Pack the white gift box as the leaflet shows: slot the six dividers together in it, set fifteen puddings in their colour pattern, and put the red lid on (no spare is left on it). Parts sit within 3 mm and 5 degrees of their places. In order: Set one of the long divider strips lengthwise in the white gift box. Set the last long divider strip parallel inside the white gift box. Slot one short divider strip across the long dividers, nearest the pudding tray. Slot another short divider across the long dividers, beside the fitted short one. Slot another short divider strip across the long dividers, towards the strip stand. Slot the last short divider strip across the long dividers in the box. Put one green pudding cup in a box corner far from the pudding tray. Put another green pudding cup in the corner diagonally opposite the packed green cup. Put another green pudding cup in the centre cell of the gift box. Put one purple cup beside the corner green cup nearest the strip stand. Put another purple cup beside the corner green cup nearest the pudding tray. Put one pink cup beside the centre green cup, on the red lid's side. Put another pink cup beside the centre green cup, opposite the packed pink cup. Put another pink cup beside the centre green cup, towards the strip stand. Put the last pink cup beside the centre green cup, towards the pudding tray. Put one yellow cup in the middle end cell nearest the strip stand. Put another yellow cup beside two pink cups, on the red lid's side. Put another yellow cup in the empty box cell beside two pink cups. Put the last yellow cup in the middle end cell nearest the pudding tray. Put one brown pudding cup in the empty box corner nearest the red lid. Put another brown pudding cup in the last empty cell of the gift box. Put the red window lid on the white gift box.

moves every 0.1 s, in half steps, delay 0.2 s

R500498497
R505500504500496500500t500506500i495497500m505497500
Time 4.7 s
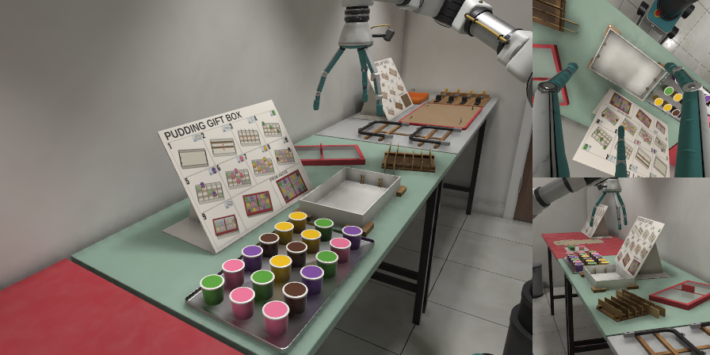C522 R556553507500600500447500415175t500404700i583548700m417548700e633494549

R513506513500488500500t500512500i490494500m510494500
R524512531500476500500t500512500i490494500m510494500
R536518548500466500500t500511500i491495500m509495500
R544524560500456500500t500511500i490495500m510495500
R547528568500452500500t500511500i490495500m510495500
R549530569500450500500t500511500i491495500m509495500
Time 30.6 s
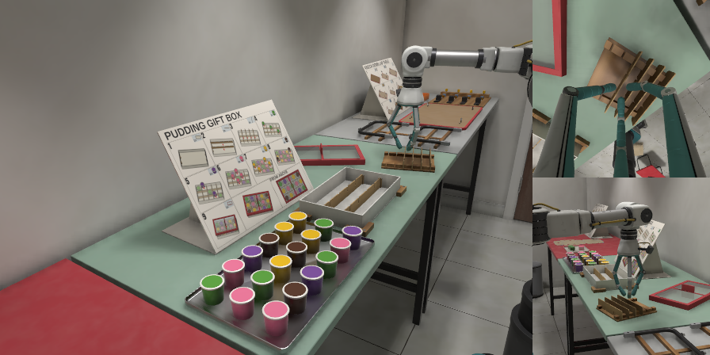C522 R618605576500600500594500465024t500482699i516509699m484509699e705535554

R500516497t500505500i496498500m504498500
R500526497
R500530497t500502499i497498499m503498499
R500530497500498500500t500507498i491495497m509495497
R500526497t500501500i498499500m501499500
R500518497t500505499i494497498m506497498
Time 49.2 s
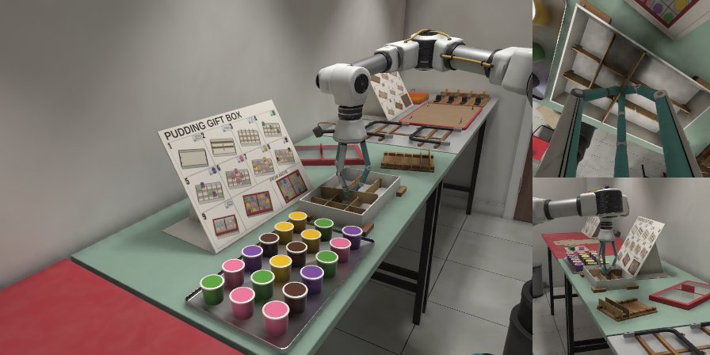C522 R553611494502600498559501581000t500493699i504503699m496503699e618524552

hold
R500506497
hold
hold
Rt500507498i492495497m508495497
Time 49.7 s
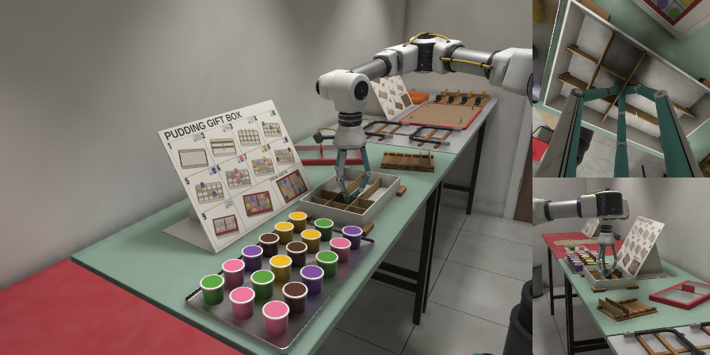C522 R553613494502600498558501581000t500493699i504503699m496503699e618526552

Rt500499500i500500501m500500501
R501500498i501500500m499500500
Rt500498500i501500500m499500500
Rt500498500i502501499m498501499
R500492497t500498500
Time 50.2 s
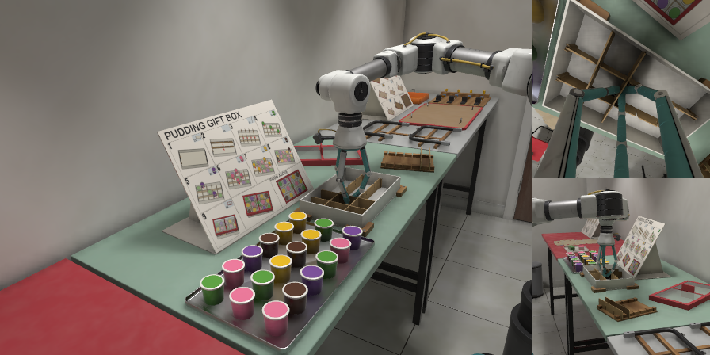C522 R553614494502600498558501581003t500491699i506504700m495504700e618526552

R500480497t500492500i508504500m492504500e504486501
R500464497t500494500m492504500
R500450497
R503442500502502501500t500499500i503501500m497501500
R518436515500508500500t500498500i502501500m498500500
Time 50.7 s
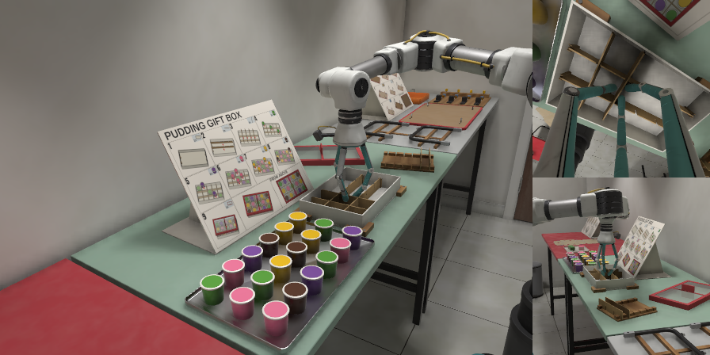C522 R553611494502600498559501581019t500483699i513508699m487508699e618524552

R539436535500518500500
R566454561500530500500
R587472583502540501500
R600490596502548501500e645504545
R607496603501550498500
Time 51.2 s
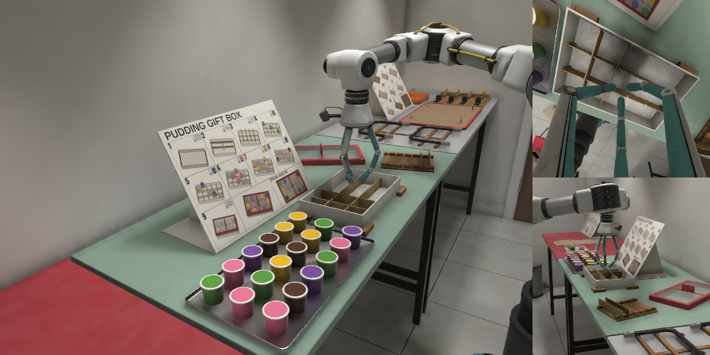C522 R560600502501600498569501573024t500481699i516509699m484509699e631519557

R610500602501552498500
R610502602501550498500
R607502603501552498500
R607500603501552498500
R609500604501552498500
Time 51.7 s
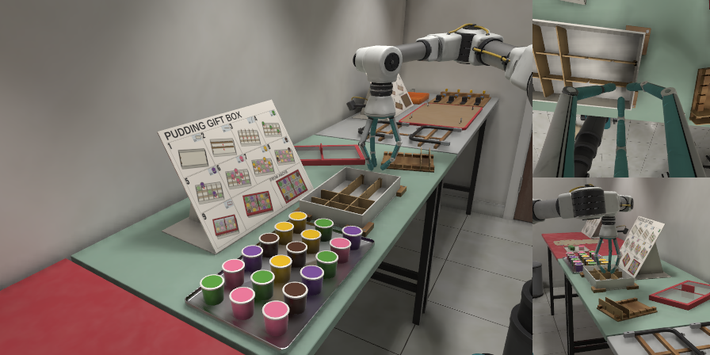C522 R581600523499600498589501546024t500481699i516509699m484509699e661523563

R609500604501552498500
R609500604501550498500
R609500604503550497500
R609500604503552497500
R609502604504552498500
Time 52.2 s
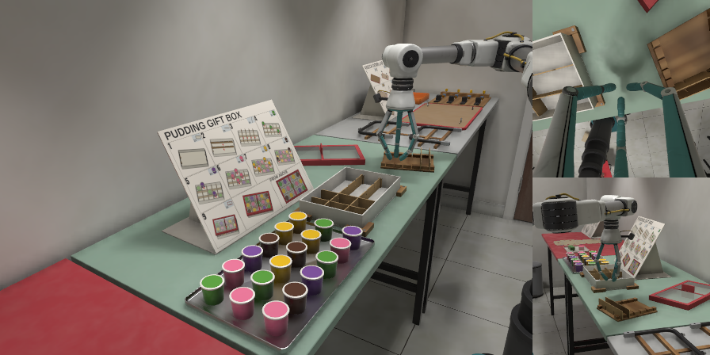C522 R600601541499600498599501516024t500481699i516509699m484509699e685528561

R609500604503552500500
R606500601503550500500
R599502593501546498500e580532455
R587506580501540498500e559528463
R562514557501530498500e540524474
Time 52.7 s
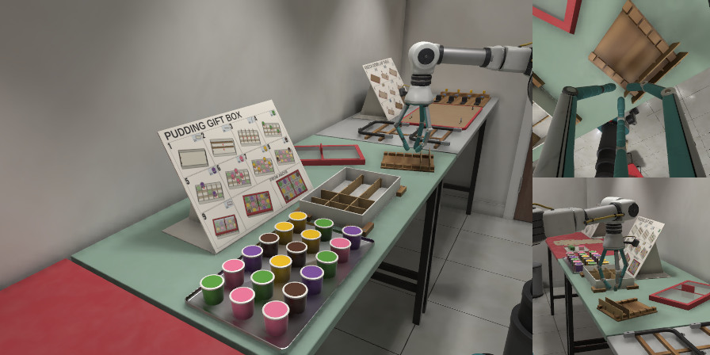C522 R621601562499600499598501481024t500481699i516509699m484509699e708535552

R539520535
R520518517501510498500
hold
R503504500
hold
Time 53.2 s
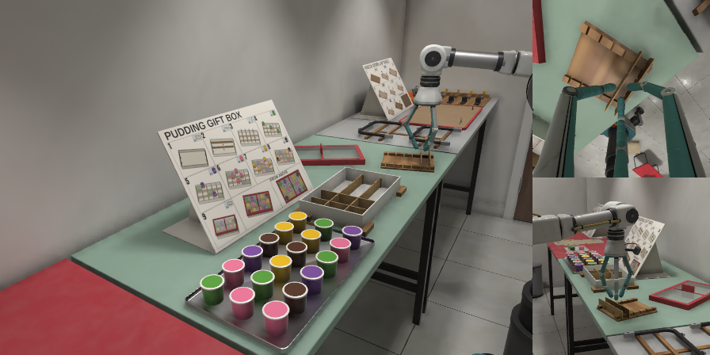C522 R631605572500600500594500465024t500481699i516509699m484509699e716539547

hold
hold
R500506497t500502500i498499500m502499500
R498516496t500504500i496497500m504498500
R498526496500498500500t500504500
R498530496i497498499m503499499
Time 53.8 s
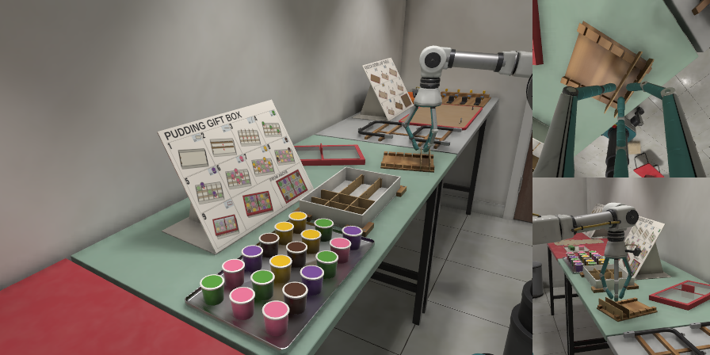C522 R631606572500600500594500465022t500483699i515509699m485508699e716539547

R498530496t500507498i492495497m508495497
R498526496t500501500i498499500m502499500
R498518496t500505498i493496498m506496498
Rt500497501i504503502m496502502
Rt500498501
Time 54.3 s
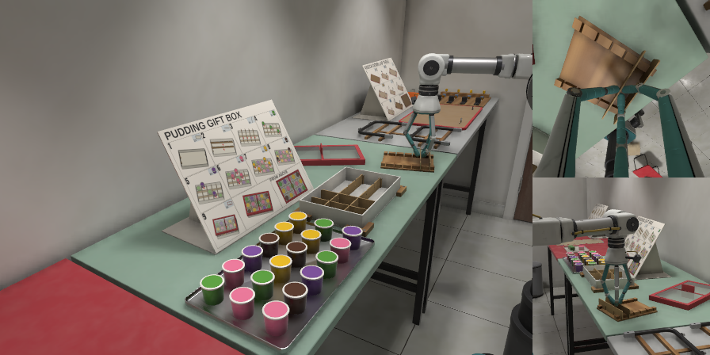C522 R630611572500600500594500466007t500489698i508505698m492505698e716539547

Rt500499502i502501502
Rt500503501i497498501
Rt500505500i496497500
Rt500506500i495497500
Rt500506500i495497500
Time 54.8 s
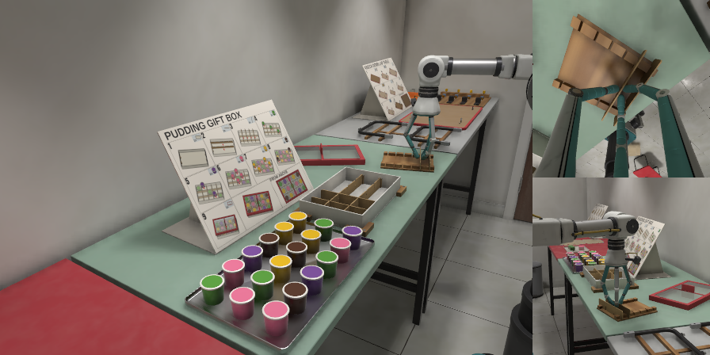C522 R630612572500600500594500466008t500490700i507505700m489506699e716539547

Rt500503499i496497498m503499499
Rt500507497i491493495m509495497
Rt500511494i485489492m515491494
R501494498t500513494i485489492m514491494
R501474498t500514494i485488492
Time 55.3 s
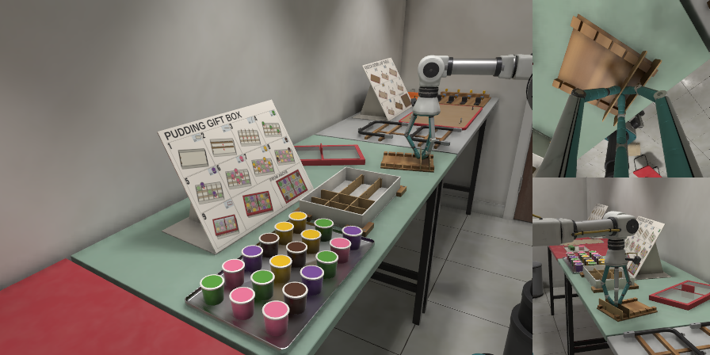C522 R630612572500600500594500466001t500493699i504504699m494505698e716539547

R500448497503498500500i486488493
R494414492503496500500
R484394482500490500500t500513495i486487493
R459404458500478500500
R435432435497466500500
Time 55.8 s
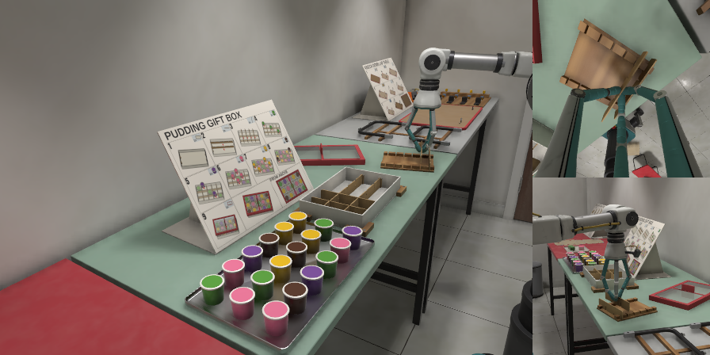C522 R630602571500600501595500468000t500494699i503504699m494504698e715539548

R416464417497454500500i487487493m513492494e435472537
R406484406497450500500e424468541
R403494404499448502500
R403498401499448502500
R402500402499446502500
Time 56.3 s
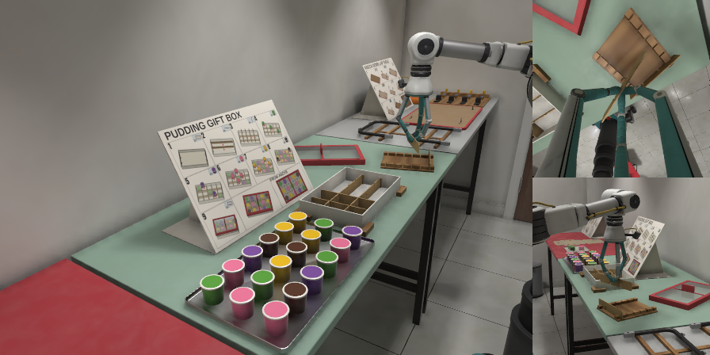C522 R615594557500600499600500495000t500493699i503504699m495504698e703533555

R402500402497446500500
R402500402496446502500e392454527
R402500402496446502500i488486493e384450520
R403498404496448502500
R403500404497448500500i484489492
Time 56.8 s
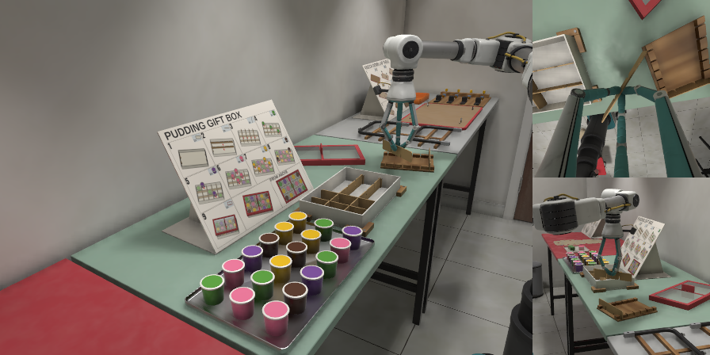C522 R595595538500600498595501531000t500493699i503503699m495504697e681526561

R403500404497448500500
R403500404497446500500
R402500402497446500500e370480490
R403500404496448502500e368484481
R411502410497452500500e379486477
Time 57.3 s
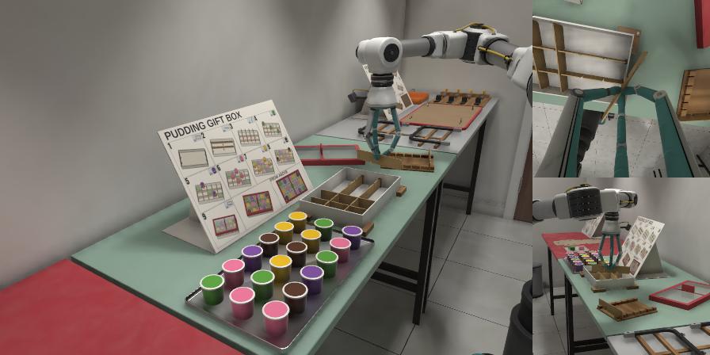C522 R576595520502600496578501562000t500494699i503504699m495504697e654520562

R422504422497458500500
R442514441499468502500
R465522461499480502500
R484520479
hold
